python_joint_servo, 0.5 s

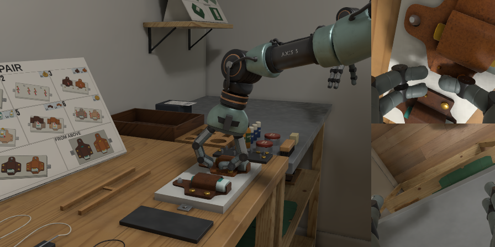R joints 25 0 82 0 -107 -90, 545 -237 153, 0 0 -100, 0 100 0, 126, tips 0 -75 146, 12 74 147, -12 74 147. L joints -7 41 81 33 -65 39, 412 542 33, 18 16 -97, -71 -66 -24, 12, tips 0 15 130, 12 -14 131, -12 -14 131. Torso joints 891. Base. Camera -194 1120 326, 76 -62 -22, -63 -78 0
right.servo_j([0.438, -0.001, 1.435, -0.002, -1.873, -1.571])
right.gripper.move(0.126)
right.move_thumb(0.000, -0.075, 0.146)
right.move_index(0.012, 0.074, 0.147)
right.move_middle(-0.012, 0.074, 0.147)
left.servo_j([-0.117, 0.722, 1.407, 0.584, -1.139, 0.688])
left.gripper.move(0.012)
left.move_thumb(0.000, 0.015, 0.130)
left.move_index(0.012, -0.014, 0.131)
left.move_middle(-0.012, -0.014, 0.131)
torso.move(0.891)
base.move(0.000, 0.000, 0.000)

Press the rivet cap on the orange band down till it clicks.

right.servo_j([0.451, -0.010, 1.413, -0.014, -1.867, -1.571])
left.servo_j([-0.049, 0.654, 1.265, 0.546, -1.082, 0.608])
left.move_thumb(0.000, 0.016, 0.130)
left.move_middle(-0.012, -0.013, 0.131)
